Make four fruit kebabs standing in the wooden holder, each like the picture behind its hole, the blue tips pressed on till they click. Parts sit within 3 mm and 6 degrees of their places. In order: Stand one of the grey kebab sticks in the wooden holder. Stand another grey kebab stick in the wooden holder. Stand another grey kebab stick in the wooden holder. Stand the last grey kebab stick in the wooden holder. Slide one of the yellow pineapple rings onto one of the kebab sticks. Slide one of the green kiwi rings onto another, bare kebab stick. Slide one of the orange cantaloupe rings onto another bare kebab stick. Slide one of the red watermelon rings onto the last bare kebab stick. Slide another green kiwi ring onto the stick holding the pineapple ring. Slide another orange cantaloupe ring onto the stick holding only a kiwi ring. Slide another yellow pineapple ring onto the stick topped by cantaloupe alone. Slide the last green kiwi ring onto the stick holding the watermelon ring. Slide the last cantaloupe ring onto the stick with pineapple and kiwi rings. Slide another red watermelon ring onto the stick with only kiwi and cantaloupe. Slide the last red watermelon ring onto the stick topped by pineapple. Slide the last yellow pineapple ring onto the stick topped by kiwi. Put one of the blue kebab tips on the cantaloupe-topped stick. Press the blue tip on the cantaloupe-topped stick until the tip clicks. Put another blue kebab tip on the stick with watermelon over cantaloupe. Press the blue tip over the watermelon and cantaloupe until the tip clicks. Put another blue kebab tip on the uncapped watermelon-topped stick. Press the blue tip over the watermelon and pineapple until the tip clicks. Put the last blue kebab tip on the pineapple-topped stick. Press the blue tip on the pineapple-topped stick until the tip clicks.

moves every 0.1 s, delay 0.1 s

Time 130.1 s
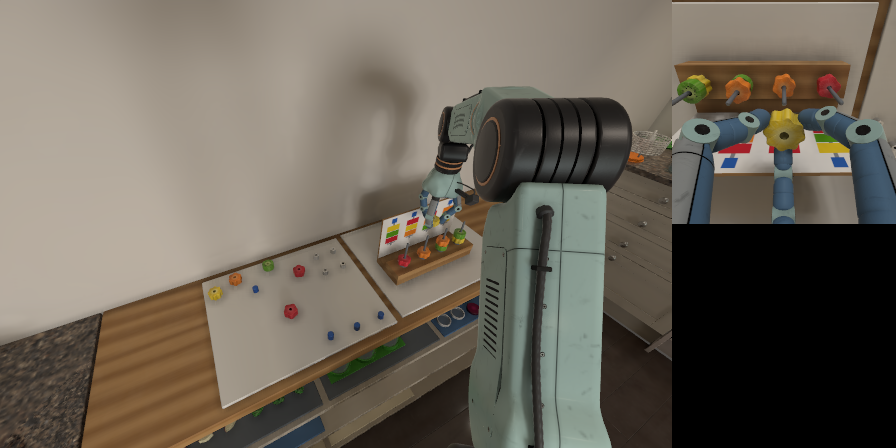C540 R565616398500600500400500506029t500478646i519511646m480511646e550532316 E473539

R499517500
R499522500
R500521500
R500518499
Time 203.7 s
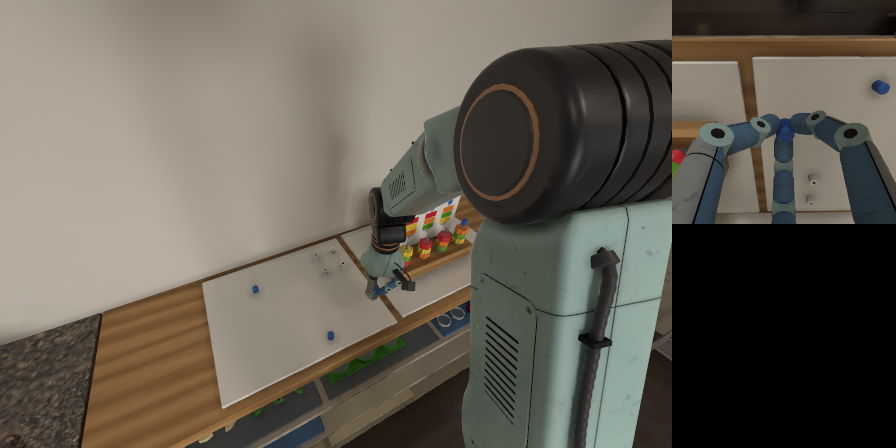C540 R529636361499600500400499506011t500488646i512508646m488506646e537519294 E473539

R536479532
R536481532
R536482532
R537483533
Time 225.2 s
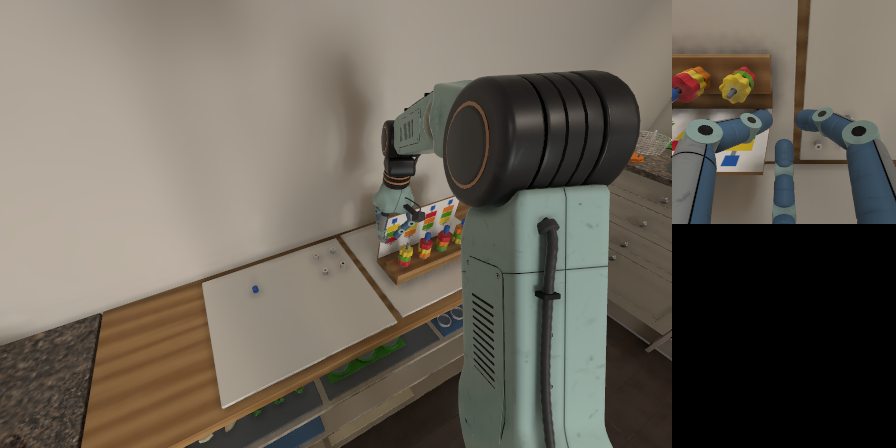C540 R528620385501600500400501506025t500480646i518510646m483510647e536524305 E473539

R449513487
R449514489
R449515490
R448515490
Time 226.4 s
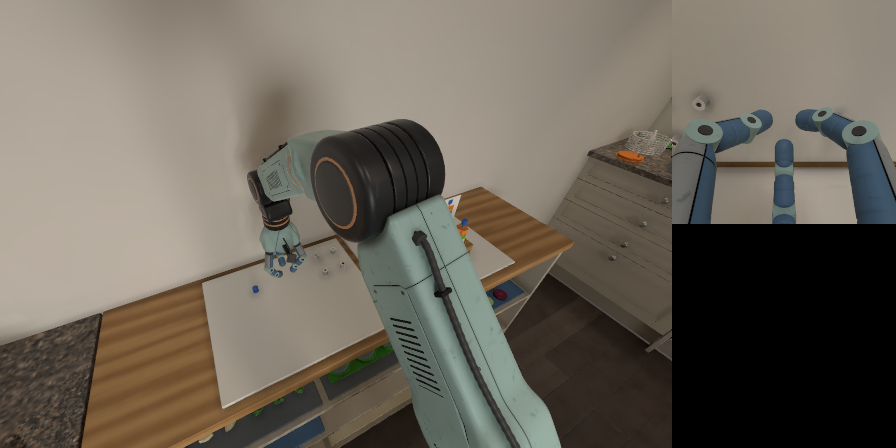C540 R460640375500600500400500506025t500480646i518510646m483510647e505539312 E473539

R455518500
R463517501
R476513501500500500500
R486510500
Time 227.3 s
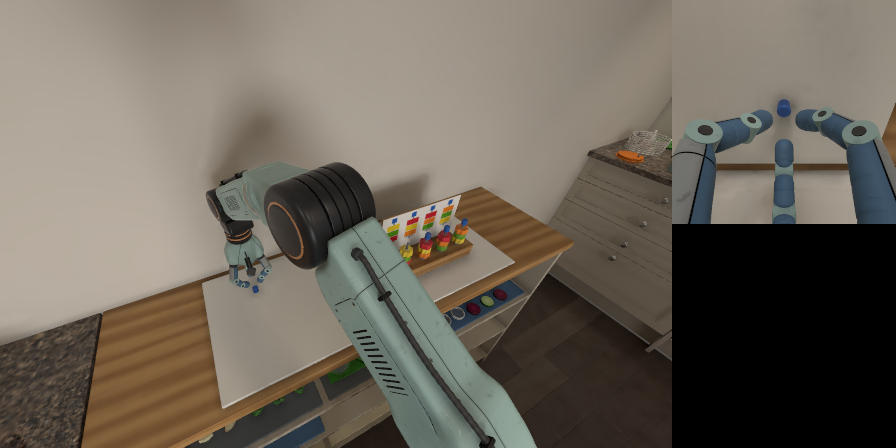C540 R442649375500600500400500506025t500480646i518510646m483510647e494551316 E473539

R500514500
R500519500
R500519500
R500516500
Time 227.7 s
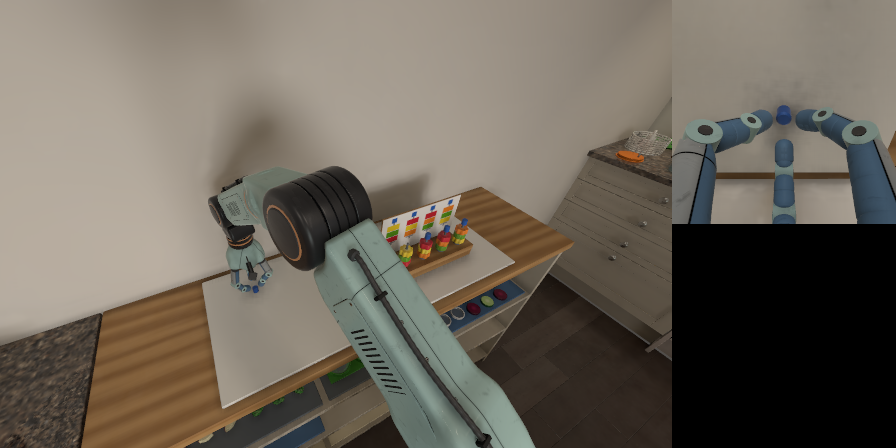C540 R442654375500600500400500506025t500480646i518510646m483510647e493553317 E473539

R500512500
R500506500
hold
hold
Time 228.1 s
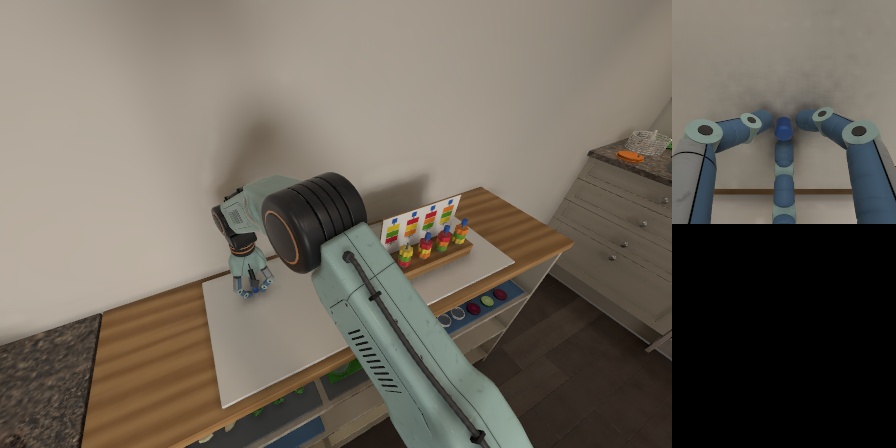C540 R442659375500600500400500506025t500480646i518510646m483510647e492555318 E473539

Rt500504500i496497500m505497500
hold
Rt500504500i496497500m505497500
Rt500504500i496498500m505497500
Rt500504500i496498500m505497500
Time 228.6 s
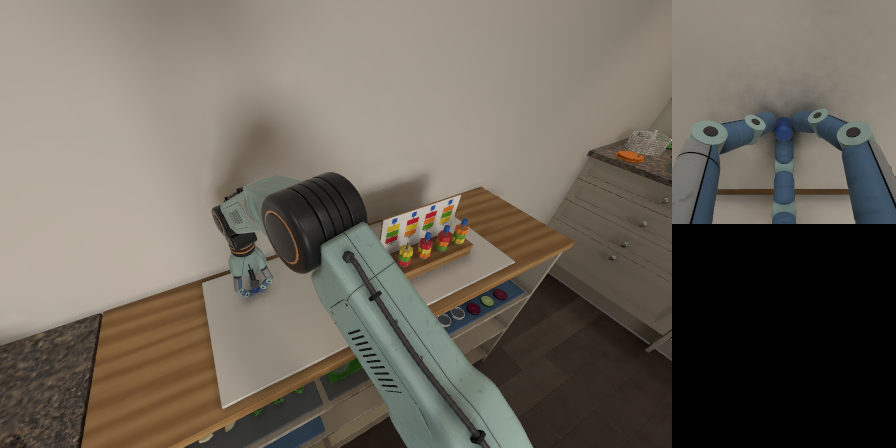C540 R442659375500600500400500506015t500484646i514508647m487508647e492555318 E473539

Rt500500501i498499500m501499499
Rt500503499i496498498m505497497
Rt500506496i491495494m509495494
R500499500t500509495i489494493m512493493
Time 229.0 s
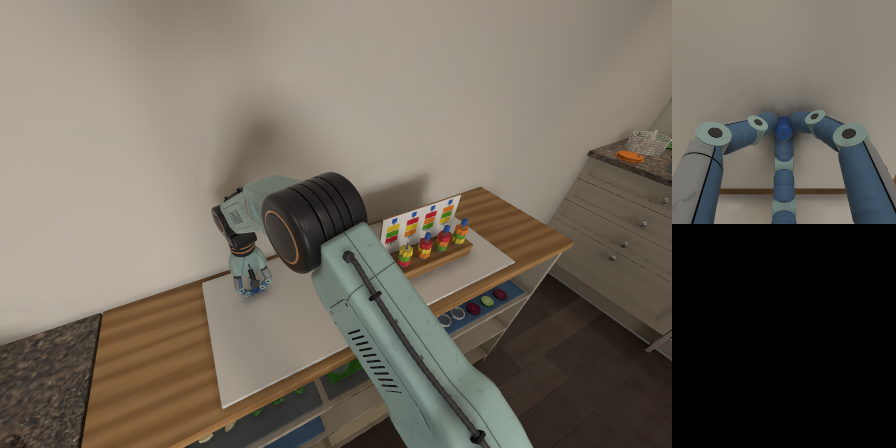C540 R442659375500600500400500506012t500485647i512507647m488507647e492555318 E473539

R501493500
R504484500t500507497i492496496m509495495
R517473499t500505498i494496497m508496496
R530466497
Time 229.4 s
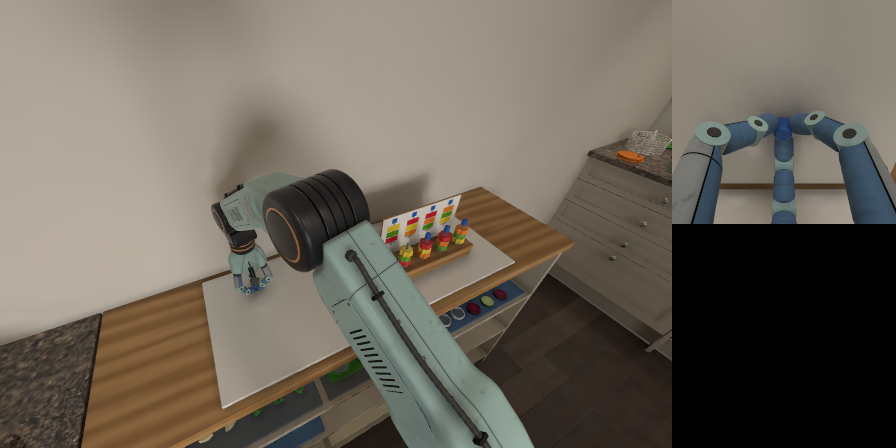C540 R444654375500600500400500506011t500486646i511507646m489506646e496551316 E473539

R540467497
R545472498t500507497i493496497m508495496
R548477499i492495496m509494495
R549480500t500508496i490495495m510494494
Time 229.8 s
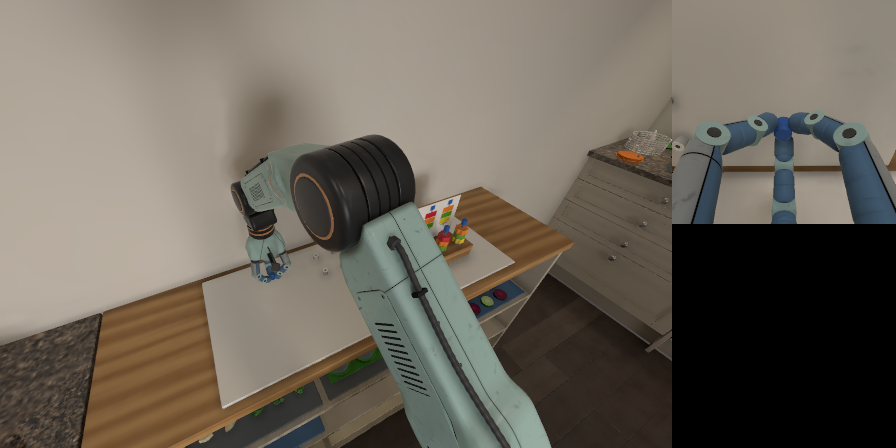C540 R461641374500600500400500506011t500485646i512506646m489506646e508537311 E473539

R551481501
R551483503
R550484504
R550485505
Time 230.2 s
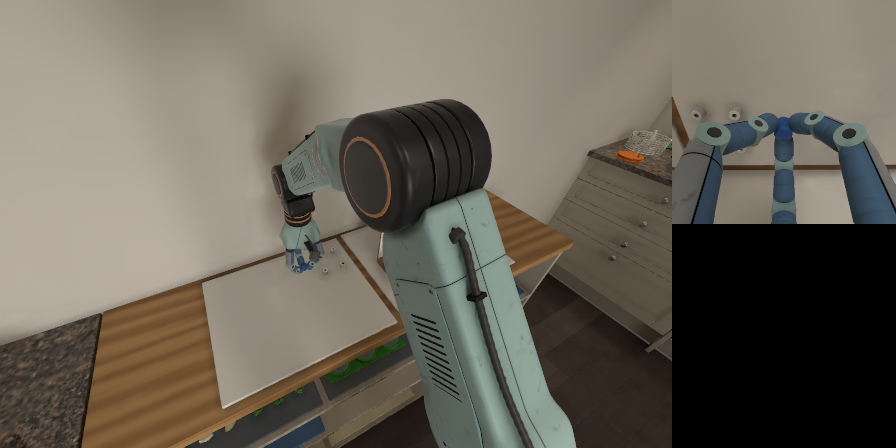C540 R484633374500600500400500506011t500486646i512507646m489506646e520529306 E473539

R550486507
R551487508500500500500
R551488509
R551489510
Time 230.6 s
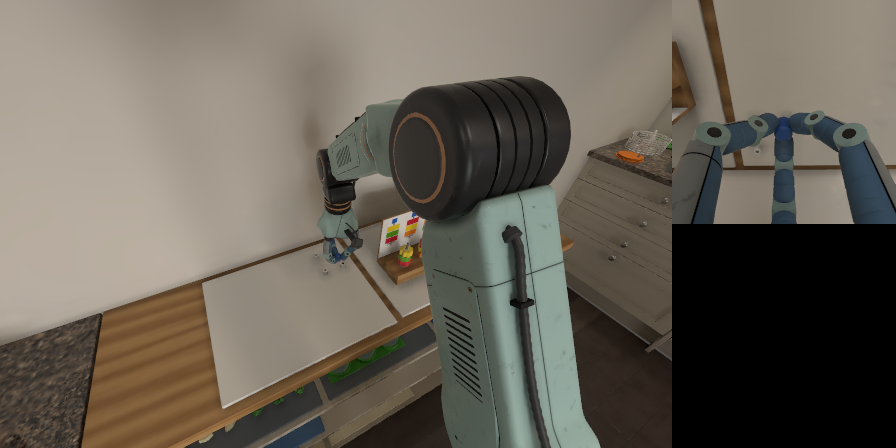C540 R503628377499600500400499506011t500486646i512507646m489506646e527525304 E473539

R551490512
R550490513
R550490515
R549492516
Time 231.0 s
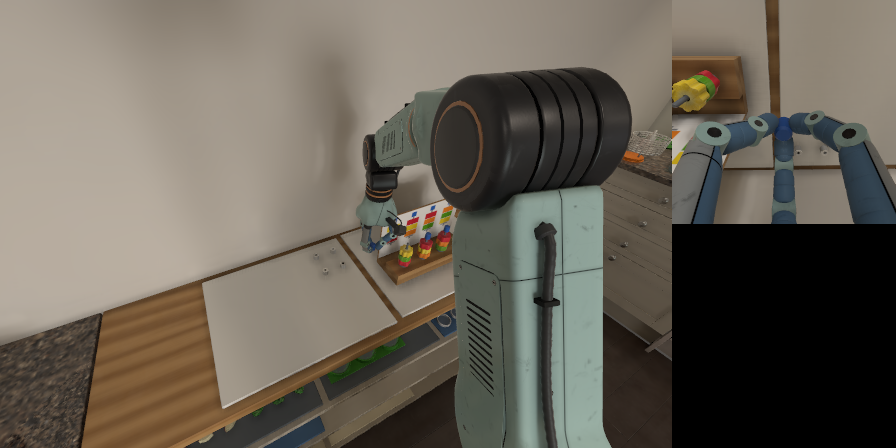C540 R528623382499600500400499506011t500486646i512507646m489506646e537524305 E473539

R544495516i491494494
R537498516
R525501512
R514503507
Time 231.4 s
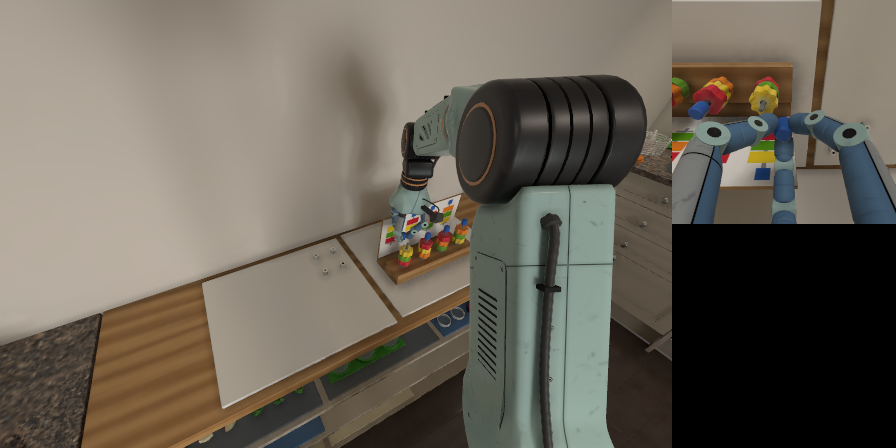C540 R546621389500600500400500506011t500486646i512506646m489506646e543527309 E473539

R505503503
Rt500507497i493495497m508495496
R500500500
hold
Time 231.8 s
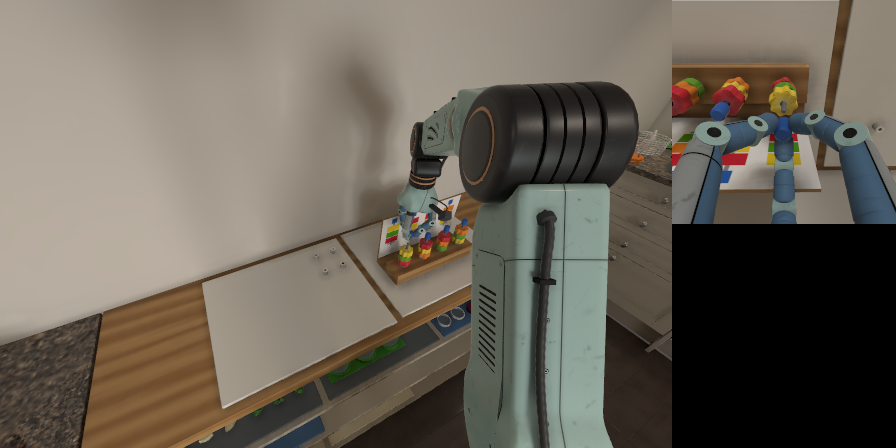C540 R549622390500600500400500506011t500486646i512506646m489506646e543527310 E473539

Ri492495496
R499503500
R499505500
R499506500
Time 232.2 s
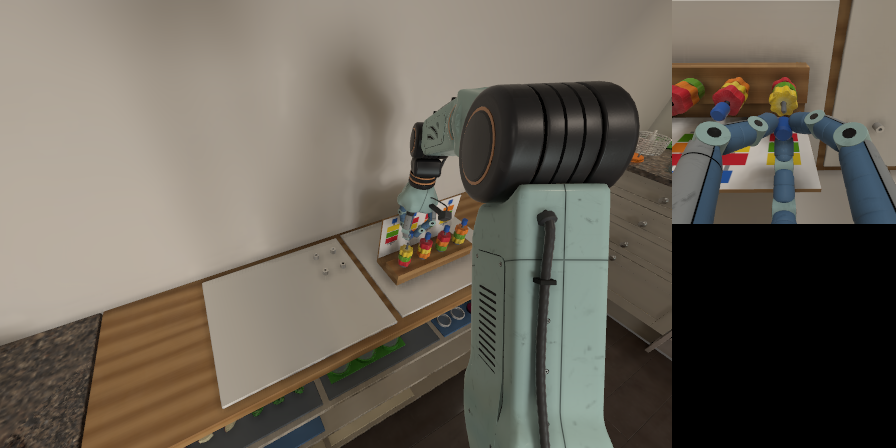C540 R549622390500600500400500506011t500486646i512506646m489506646e543528310 E473539

R500506500
R500506500
R500505500
R500505500
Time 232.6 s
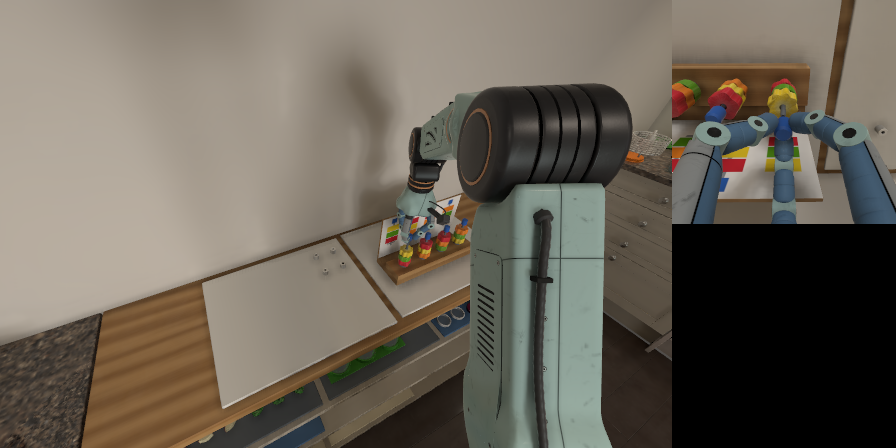C540 R548625390500600500400500506011t500486646i512506646m489506646e543528311 E473539

R500505500
R500506500
R500506500
R500506500
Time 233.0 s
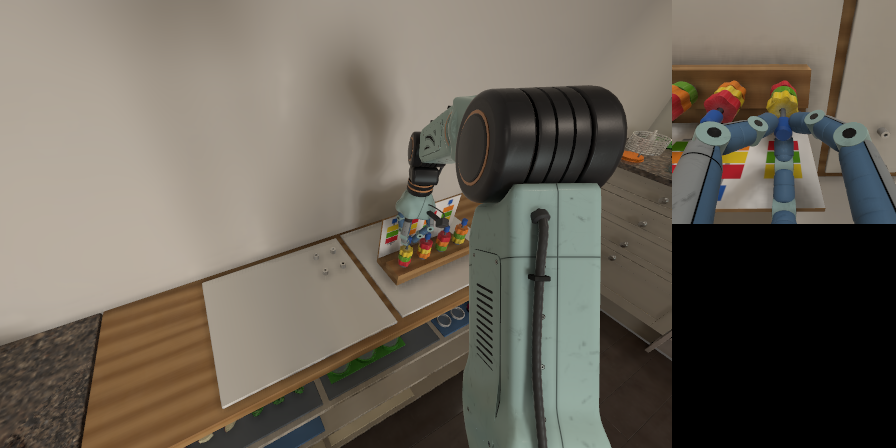C540 R548627390500600500400500506011t500486646i512506646m489506646e543529312 E473539

R500505500
R500505499
R500504499
hold
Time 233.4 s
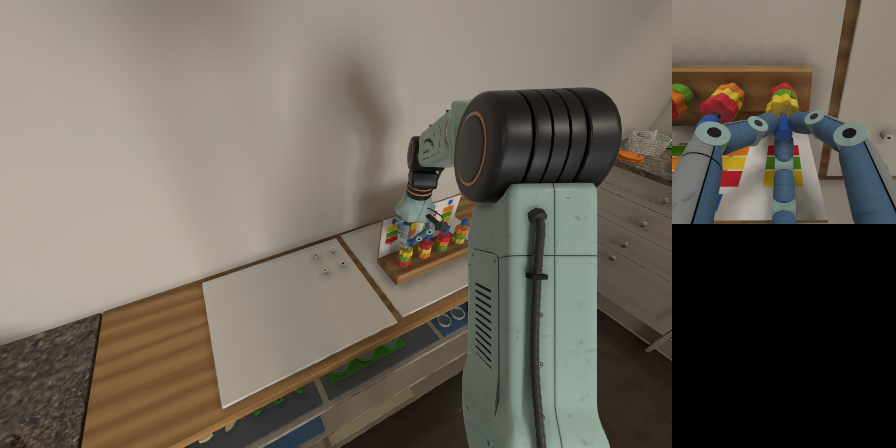C540 R548630390500600500400500506011t500486646i512506646m489506646e543529313 E473539

hold
R500500500t500506497i493496496m506495496
R500499500t500503499i497498499m503498499
Rt500499500i501500500m499500500
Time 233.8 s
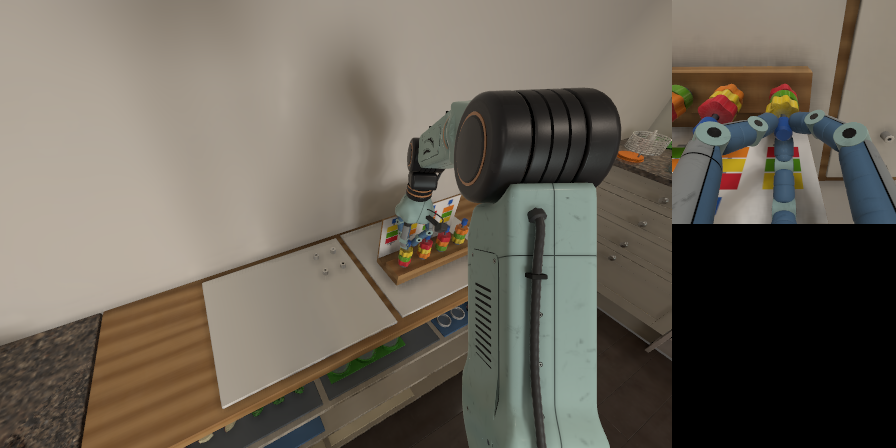C540 R548630390500600500400500506011t500486646i512506646m489506646e543529313 E473539

R500498500t500497500i503501500m498502500
R500495500t500495500i504502500m496502500
R500491500t500494500i505503500m494504500
R500489500t500497500m495503500
